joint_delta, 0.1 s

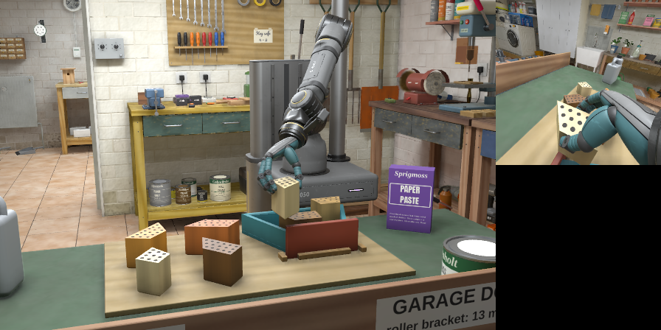R joints -37 21 -63 122 -45 6 124, 501 -210 1011, 57 6 -82, 9 -100 0, 43, tips 13 11 105, 18 67 105, 3 67 105. Torso joints 569. Base. Camera 1501 -549 1286, -95 25 -21, 25 97 -1

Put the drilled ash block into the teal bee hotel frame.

R586414537553404398417485t502522496i500487498m500492498 B500500500
